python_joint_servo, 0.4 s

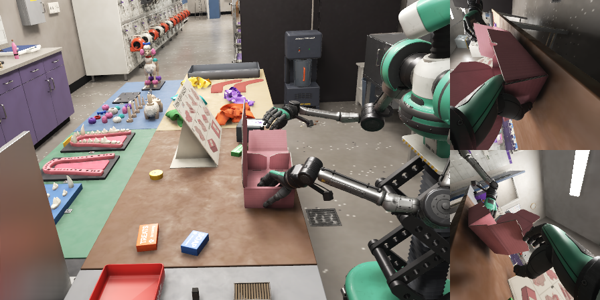R joints 12 31 11 89 119 -68 -106, 534 -261 918, 65 56 -51, 2 66 75, 60, tips 15 9 124, 21 84 125, 4 84 126, -12 85 122, -27 87 109. L joints 31 31 -30 96 59 -53 -85, 584 112 824, 69 -1 -73, 6 100 5, 3, tips 18 -38 123, 21 -56 124, 4 -56 124, -12 -55 120, -27 -56 108. Torso joints 243. Base. Camera 663 1177 1476, 4 -92 -40, -100 -2 -5
right.servo_j([0.212, 0.542, 0.186, 1.549, 2.075, -1.180, -1.845])
right.gripper.move(0.060)
right.move_thumb(0.015, 0.009, 0.124)
right.move_index(0.021, 0.084, 0.125)
right.move_middle(0.004, 0.084, 0.126)
right.move_ring(-0.012, 0.085, 0.122)
right.move_little(-0.027, 0.087, 0.109)
left.servo_j([0.547, 0.546, -0.522, 1.682, 1.032, -0.924, -1.485])
left.gripper.move(0.003)
left.move_thumb(0.018, -0.038, 0.123)
left.move_index(0.021, -0.056, 0.124)
left.move_middle(0.004, -0.056, 0.124)
left.move_ring(-0.012, -0.055, 0.120)
left.move_little(-0.027, -0.056, 0.108)
torso.move(0.243)
base.move(0.000, 0.000, 0.000)

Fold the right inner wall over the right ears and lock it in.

right.servo_j([0.247, 0.433, 0.204, 1.343, 2.169, -1.285, -1.979])
right.move_ring(-0.013, 0.085, 0.122)
left.servo_j([0.542, 0.544, -0.523, 1.674, 1.037, -0.914, -1.496])
left.gripper.move(0.000)
left.move_thumb(0.021, -0.068, 0.108)
left.move_index(0.020, -0.042, 0.118)
left.move_middle(0.004, -0.046, 0.120)
left.move_ring(-0.012, -0.054, 0.120)
left.move_little(-0.027, -0.055, 0.108)
